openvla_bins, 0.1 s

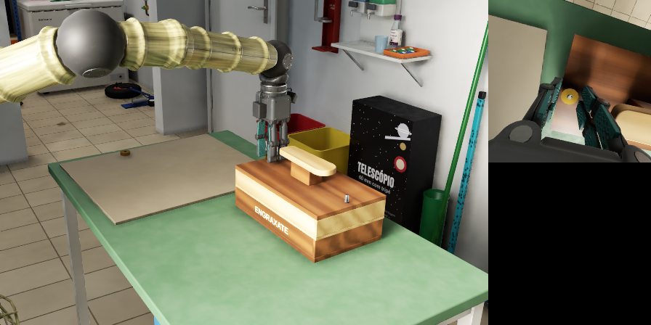R 68 -29 1410, -1 93 36, 50 32 -80, 38. Camera 633, 0 -93 -37

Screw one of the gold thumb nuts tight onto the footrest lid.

128 128 128 128 127 128 41
